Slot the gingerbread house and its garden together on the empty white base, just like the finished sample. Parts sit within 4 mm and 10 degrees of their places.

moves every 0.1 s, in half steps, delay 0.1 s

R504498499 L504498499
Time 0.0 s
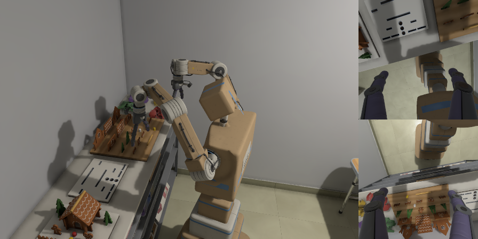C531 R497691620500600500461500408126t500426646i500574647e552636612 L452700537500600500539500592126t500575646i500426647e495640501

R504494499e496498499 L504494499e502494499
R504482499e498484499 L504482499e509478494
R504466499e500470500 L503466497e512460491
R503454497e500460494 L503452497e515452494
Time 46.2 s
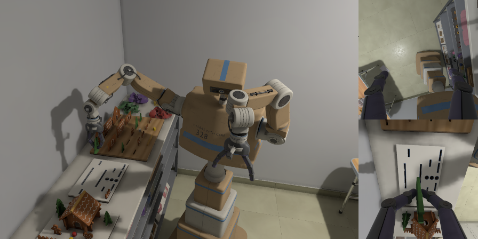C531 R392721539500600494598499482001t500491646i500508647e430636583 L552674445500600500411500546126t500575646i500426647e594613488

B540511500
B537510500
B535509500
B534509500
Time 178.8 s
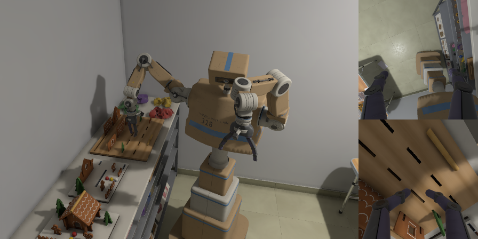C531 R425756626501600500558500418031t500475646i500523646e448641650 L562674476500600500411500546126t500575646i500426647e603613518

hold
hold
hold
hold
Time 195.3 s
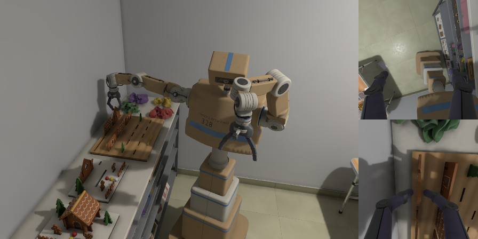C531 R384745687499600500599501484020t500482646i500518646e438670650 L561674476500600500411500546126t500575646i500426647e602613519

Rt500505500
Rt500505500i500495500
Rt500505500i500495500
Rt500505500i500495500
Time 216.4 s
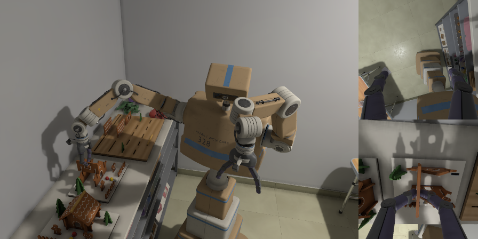C531 R383736524500600502518498598001t500491645i500508646e431641551 L555674432500600500411500546126t500575646i500426647e596613475

R503524503
R504518501
R504514501
R504516501
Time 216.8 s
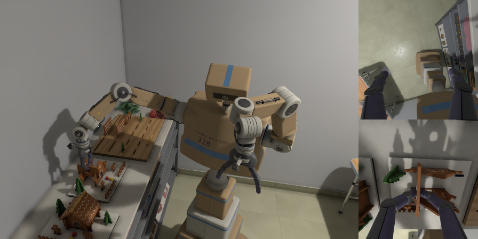C531 R383742525500600502518498598001t500491645i500508646e430644551 L554674432500600500411500546126t500575646i500426647e596613475

R502516499
R502520501
R502524501
R504526501
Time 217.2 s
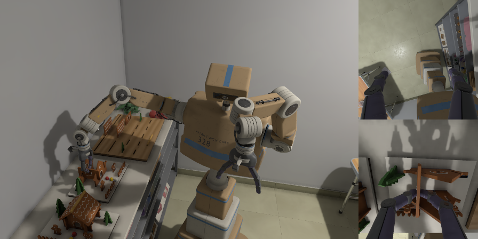C531 R383747525500600503518497598001t500491645i500508646e428647550 L555674432500600500411500546126t500575646i500426647e596613475

R504524501
R502514501
R502506501
R504502501
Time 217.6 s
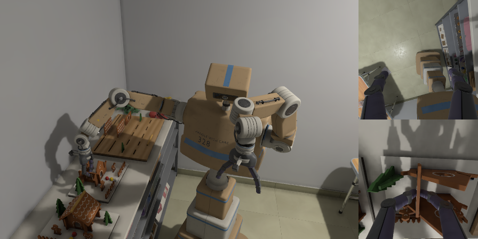C531 R383753525500600503518497598001t500491645i500508646e427651549 L554674432500600500411500546126t500575646i500426647e596613475

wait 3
Rt500506497i500491496
Rt500499500i500499500
Rt500498500i500502500
Rt500496500i500504500
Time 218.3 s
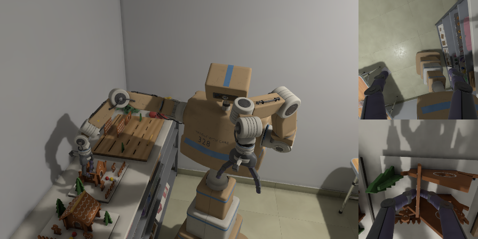C531 R383754524500600502518498598002t500490645i500509646e427651549 L555674432500600500411500546126t500575646i500426647e596613475

Rt500493500i500508500
Rt500492500i500508500
Rt500495500
Ri500503500
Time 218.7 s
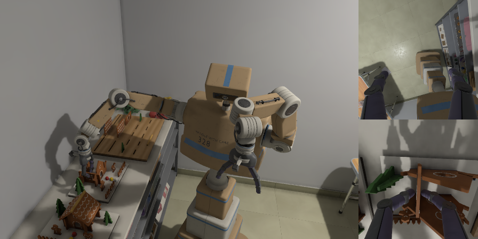C531 R383754524500600502518498598012t500485645i500514646e427651549 L554674432500600500411500546126t500575646i500426647e596613475

hold
hold
R502486501t500500501
R502472501
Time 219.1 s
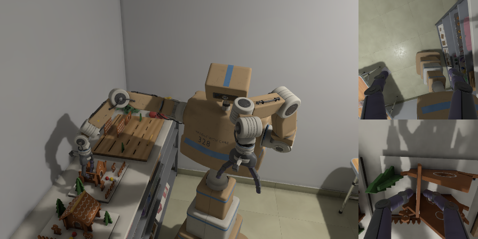C531 R383754525500600502518498598020t500481645i500518646e427651549 L554674432500600500411500546126t500575646i500426647e596613475

R504460507500504500500
R507452517500510500500
R510454539500516500500
R513464565500522500500
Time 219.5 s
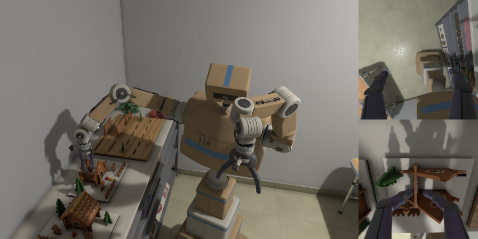C531 R383745527500600502523498597020t500481646i500518646e429646552 L555674432500600500411500546126t500575646i500426647e596613475

R516472585500528500500
R517480595500530500500
R518486599500530500500
R520490600502532499500
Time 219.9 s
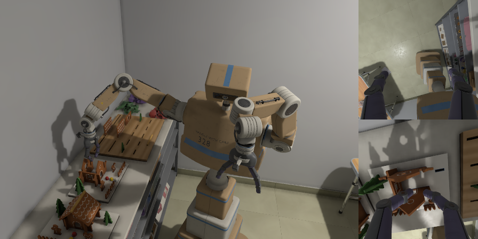C531 R386740546500600501543499590020t500481646i500518646e430639567 L554674432500600500411500546126t500575646i500426647e596613475

R520494600502532499500
R519496603502532499500
R520498598502530499500
R520498598502530499500
